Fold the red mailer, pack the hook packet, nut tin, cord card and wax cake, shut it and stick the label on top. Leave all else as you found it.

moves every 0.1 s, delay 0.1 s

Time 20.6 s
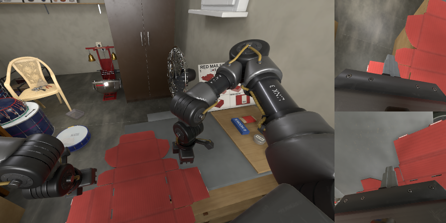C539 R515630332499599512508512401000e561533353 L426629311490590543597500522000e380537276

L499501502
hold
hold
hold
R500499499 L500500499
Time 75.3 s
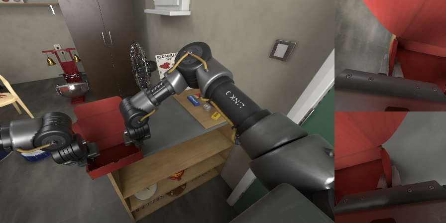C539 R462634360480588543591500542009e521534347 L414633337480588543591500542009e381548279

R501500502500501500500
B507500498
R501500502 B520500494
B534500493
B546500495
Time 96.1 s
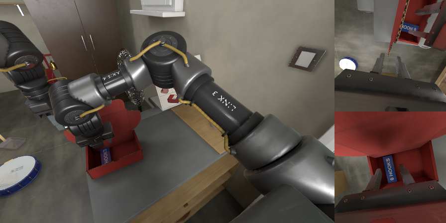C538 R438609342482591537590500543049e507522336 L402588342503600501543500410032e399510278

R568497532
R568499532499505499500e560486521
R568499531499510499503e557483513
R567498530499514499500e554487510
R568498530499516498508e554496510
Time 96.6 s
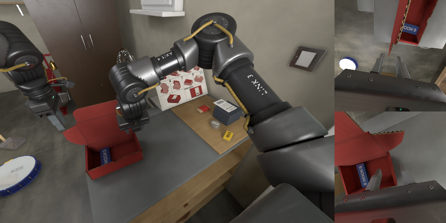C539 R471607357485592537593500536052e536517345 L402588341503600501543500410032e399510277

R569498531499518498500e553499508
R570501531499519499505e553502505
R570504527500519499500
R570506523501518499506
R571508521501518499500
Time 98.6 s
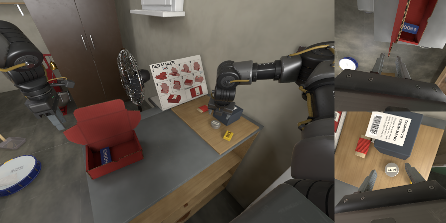C539 R569616390522588541588500453078e603532339 L402588341503600501543500410032e399510277

R497530501e494512507
R498531501
R500527500
R500520500e502519503
R500513499e504515501
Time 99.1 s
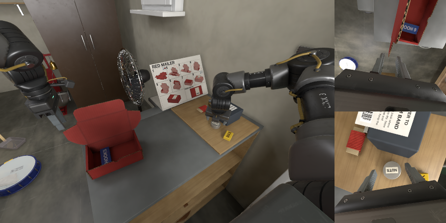C539 R568629390523588541588499453078e601537342 L402588341503600501543500410032e399510277

R500509499
R500505500
hold
hold
R500499500500500500460
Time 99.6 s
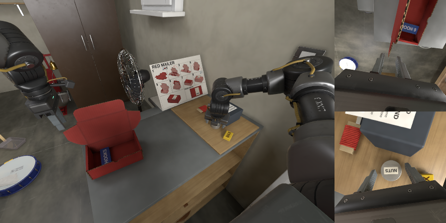C539 R568634390523588541588499453078e601542343 L402588341503600501543500410032e399510277

R500499500500500500460
R500499500500500500460
R500500500500500500460
R500500500500500500490
R500500500500500500490
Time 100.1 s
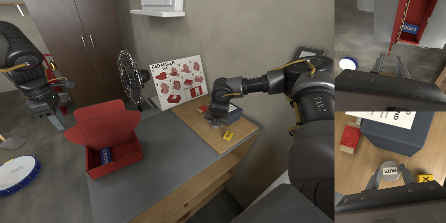C539 R568633390523588541588499453052e601542343 L402588341503600501543500410032e399510277

R500500500500500500490
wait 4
R500490499
R500478500
R499458500
R496444499500499500500
R482444494499494500500e495464493
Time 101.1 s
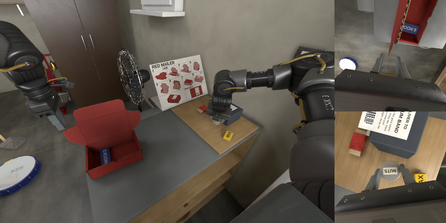C539 R568620390522588541588500453052e603536340 L402588341503600501543500410032e399510277

R465455489498489501500e484461497
R449475484497484500500e474470504
R437491481497480500500e468482510
R433501479497478500500e464490513
R432503479498477501500e462492513
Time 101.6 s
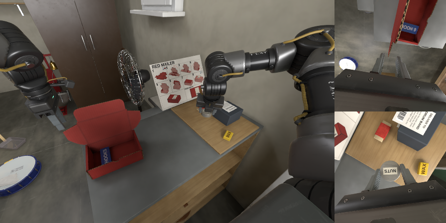C539 R544608383510590542598499479052e591523343 L402588341503600501543500410032e399510277

R433502479498477502500e461493511
R432502478499477502500
R432502478500477501500
R432502479501477501500
R432502479502478501500e453498506
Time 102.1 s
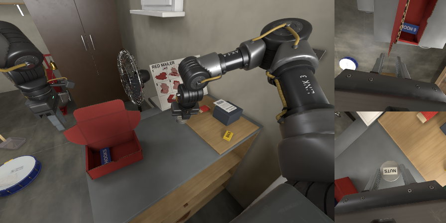C539 R511609373493590542598500518052e570521348 L402588341503600501543500410032e399510277

R432501478503478502500e451498503
R433500477503482501500e447498501
R434500477503487501500e443499498
R434501477502493501500e437499493
R435501478e435500488
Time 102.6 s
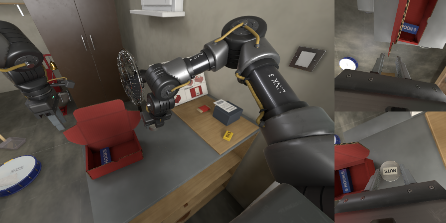C539 R481610363481589542591500542052e549520349 L402588341503600501543500410032e399510277

R435501478e434502484
R437504479e438505482
R449521486
R463539494e462536496
R481547500e478542503
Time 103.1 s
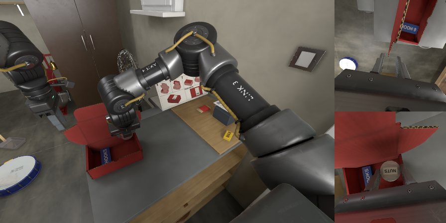C538 R451617354480588542590500543052e515527342 L402588342503600501543500410032e399510278

R494546502
R502536502
R502525500
R501516499
R501511499
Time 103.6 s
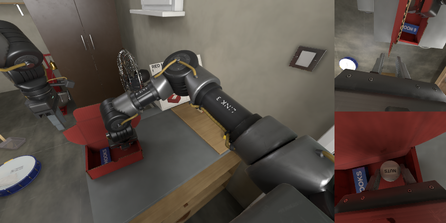C539 R449634354480588542590500543052e511540343 L402588341503600501543500410032e399510277

R500506500
R500503500500500500511
hold
hold
hold
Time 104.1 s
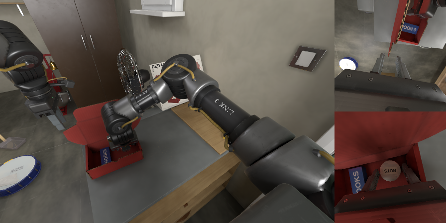C539 R449636354480588542590500543063e511541343 L402588341503600501543500410032e399510277

hold
hold
R500477500
R501453500
R504434502e515451495
R513434503
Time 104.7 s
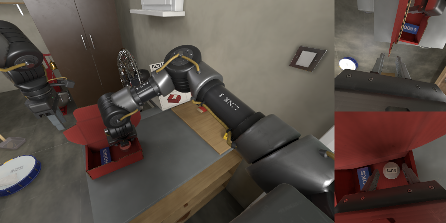C539 R449621354480588542590500543063e514531342 L402588341503600501543500410032e399510277

R533451510
R555475517
R570491523
R574496524499501500500e573495515
R573498522496510500500e567496509
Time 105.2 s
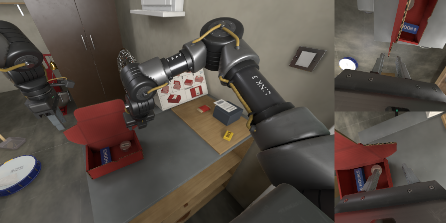C539 R474607362479588542590500543063e541520347 L402588341503600501543500410032e399510277

R572498522493520500503e560498504
R568501528492526500500e551503502
R564505538493528499505
R560508547494529499500
R557510552495529499500
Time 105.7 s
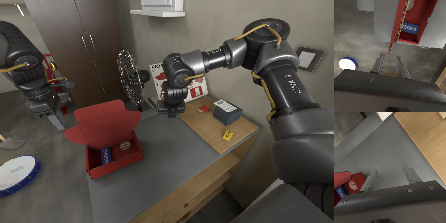C539 R504608376493592538600503509068e563521349 L402588342503600501543500410032e399510277

R554509554497528499500
R553509553498528498505e509511502
R553508553499529498500e501510503
R554508554501529498503e495511504
R554508554502528497500
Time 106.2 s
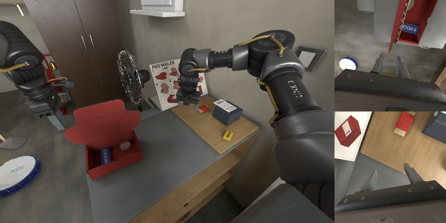C539 R531612402512594531592501461076e572527350 L402588341503600501543500410032e399510277

R553509552503527497500
R547507548503525497500
R542507543504523496500
R533504535504518496500
R518502520503510498500
